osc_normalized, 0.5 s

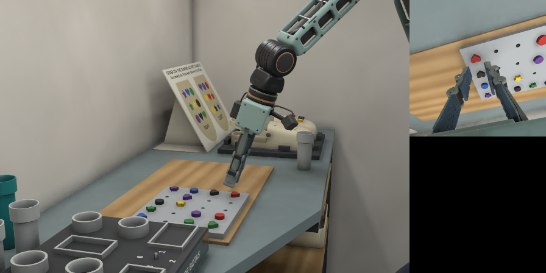R 500 169 70, 32 -1 -95, 1 100 -1, 30. Base. Camera 258 1241 401, 27 -94 -21, -96 -28 0

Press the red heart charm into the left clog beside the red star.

[-0.001, 0.008, -0.057, 0.005, 0.004, 0.010, 0.56, 0.000, 0.000, 0.000]
